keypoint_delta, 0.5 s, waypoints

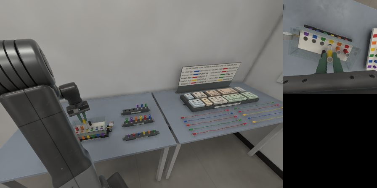R -373 524 477, 0 100 0, -82 0 -57, 13. Base. Camera 691, 0 56 83, 100 0 0

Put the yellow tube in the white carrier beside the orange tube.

R500514501496500497504500503
